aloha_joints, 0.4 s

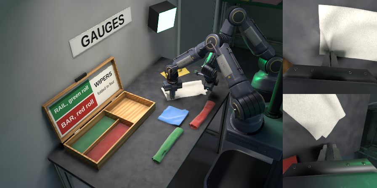R joints -33 50 -1 118 -53 56 74, 351 -117 48, 6 -49 -87, 9 -87 49, 17. L joints -42 71 -46 80 32 49 -45, 536 51 15, 0 0 -100, -67 -74 0, 2. Torso joints 492. Base. Camera -94 1193 1068, 48 -63 -62, -82 -56 -7
[-0.741, 1.237, -0.799, 1.401, 0.557, 0.862, -0.783, 0.02, -0.584, 0.867, -0.023, 2.054, -0.928, 0.969, 1.290, 0.15, 0.492, 0.000, 0.000, 0.000]

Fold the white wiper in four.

[-0.740, 1.238, -0.799, 1.400, 0.557, 0.861, -0.783, 0.00, -0.558, 0.804, -0.005, 2.085, -0.910, 0.948, 1.253, 0.15, 0.492, 0.000, 0.000, 0.000]
